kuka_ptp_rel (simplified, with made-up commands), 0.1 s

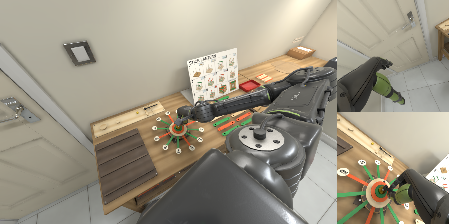R joints 63 94 -100 136 17 -53 88, 340 -374 71, 6 -1 -100, 96 -27 6, 0, tips 15 35 124, 16 55 125, 7 44 65, -10 42 57, -22 41 52. L joints -25 73 70 114 86 -99 8, 323 493 344, 0 0 -100, -100 0 0, 96, tips 15 12 123, 21 -106 124, 4 -106 125, -13 -107 122, -28 -104 102. Torso joints 445. Base. Head -41 48. Camera 79 -51 607, 51 -44 -74, -66 -75 0

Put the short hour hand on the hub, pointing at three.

R: PTP_REL {A1 -0.22, A2 -0.28, A3 -0.21, A4 -0.24, A5 -0.53, A6 0.07, A7 0.43}
